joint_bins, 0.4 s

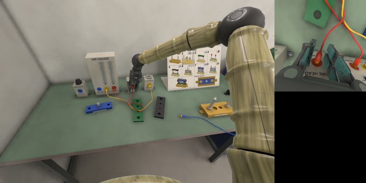R joints 121 22 41 92 -51 -49 44, 825 -74 73, 5 17 -98, 0 98 17, 34. Torso joints 665. Base. Camera 134 -12 621, 76 -10 -64, -14 -99 0

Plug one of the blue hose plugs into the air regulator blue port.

132 131 130 135 125 126 132 76 128 128 128 128
